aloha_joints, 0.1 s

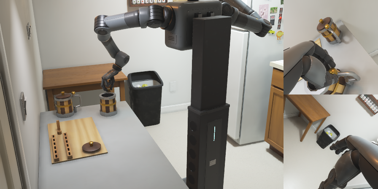R joints -29 61 57 134 81 -89 13, 374 -478 1342, 0 0 -100, 100 0 0, 96, tips 17 -13 122, 29 106 123, 6 107 125, -18 107 121. L joints 61 65 -97 93 -128 78 -39, 462 354 967, 0 0 -100, -11 -99 0, 17, tips 18 -30 124, 25 -64 124, 6 -64 125, -14 -43 56. Torso joints 891. Base. Camera -1296 1072 1603, 82 -45 -34, -49 -87 -3
[1.072, 1.140, -1.688, 1.622, -2.231, 1.358, -0.684, 0.18, 0.018, -0.030, 0.124, 0.025, -0.064, 0.124, 0.006, -0.064, 0.125, -0.014, -0.043, 0.056, -0.509, 1.066, 0.996, 2.339, 1.405, -1.552, 0.228, 1.00, 0.017, -0.013, 0.122, 0.029, 0.106, 0.123, 0.006, 0.107, 0.125, -0.018, 0.107, 0.121, 0.891, 0.000, 0.000, 0.000]

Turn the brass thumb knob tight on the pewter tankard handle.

[1.075, 1.151, -1.696, 1.643, -2.254, 1.342, -0.702, 0.20, 0.017, -0.030, 0.123, 0.025, -0.066, 0.124, 0.006, -0.066, 0.125, -0.013, -0.043, 0.056, -0.509, 1.065, 0.996, 2.340, 1.405, -1.552, 0.227, 1.00, 0.017, -0.013, 0.122, 0.029, 0.106, 0.124, 0.006, 0.107, 0.125, -0.018, 0.107, 0.121, 0.891, 0.000, 0.000, 0.000]
